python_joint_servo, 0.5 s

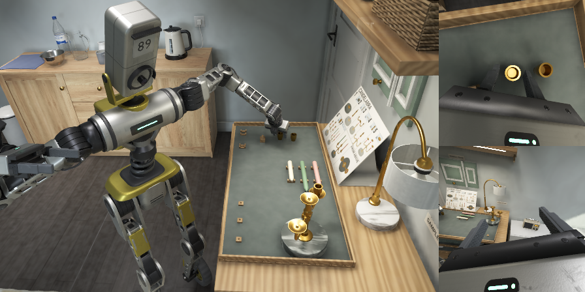R joints -40 54 95 135 -40 62 -41, 260 -297 521, 69 72 -7, 69 -63 36, 110. L joints 100 121 -133 90 48 -57 -77, 85 707 42, -16 47 -87, 95 33 0, 50. Torso joints 471. Base. Camera 992 -391 983, -64 50 -58, 64 76 -6
right.servo_j([-0.691, 0.945, 1.659, 2.363, -0.696, 1.086, -0.711])
right.gripper.move(0.110)
left.servo_j([1.754, 2.108, -2.324, 1.574, 0.830, -1.003, -1.349])
left.gripper.move(0.050)
torso.move(0.471)
base.move(0.000, 0.000, 0.000)

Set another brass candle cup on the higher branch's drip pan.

right.servo_j([-0.691, 0.946, 1.660, 2.362, -0.696, 1.086, -0.710])
left.servo_j([1.774, 2.106, -2.343, 1.557, 0.827, -0.994, -1.357])
left.gripper.move(0.010)
